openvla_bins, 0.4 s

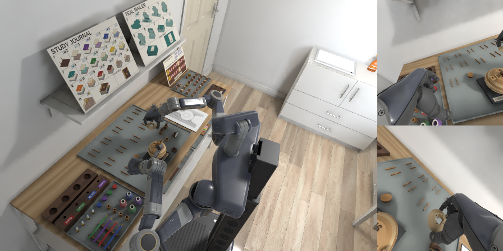R -227 -2 1626, -16 68 71, -94 -33 11, 40, tips 15 7 124, 15 80 125, 6 44 69, -9 41 61, -22 40 56. L -244 213 1334, -3 43 90, 94 33 -12, 59, tips 15 3 124, 15 -97 126, 6 -44 74, -10 -41 66, -21 -40 59. Base. Camera 1321, 15 -69 -70

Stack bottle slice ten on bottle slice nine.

155 152 65 132 115 113 67 128 128 128 128 128 128 128 128 128 128 128 128 128 128 128 128 128 128 128 128 128 157 128 128 128 128 128 128 128 128 128 128 128 128 128 128 128 128 128 128
